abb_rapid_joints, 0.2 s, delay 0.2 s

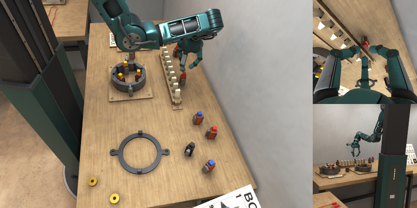R joints -22 16 83 40 -108 83, 398 199 114, 0 0 -100, 62 -79 0, 27, tips 0 -22 153, 19 11 152, -19 11 153. Torso joints 844. Base. Camera 316 -465 665, -3 62 -78, 99 11 5
MoveAbsJ [-21.6,15.8,83.1,40.2,-107.6,83.1], vmax, fine, tool0;
g_MoveTo 27.4;
Set_thumb [0.0,-22.0,152.5];
Set_index [19.1,11.0,152.4];
Set_middle [-19.0,11.0,152.7];
Set_torso [843.7];
Set_base [0.0,0.0,0.0];

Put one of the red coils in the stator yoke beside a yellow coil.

MoveAbsJ [-21.6,15.8,80.9,39.6,-106.5,80.9], vmax, fine, tool0;
g_MoveTo 27.6;
Set_thumb [0.0,-22.2,152.6];
Set_index [19.2,11.4,152.9];
Set_middle [-18.7,10.5,152.2];
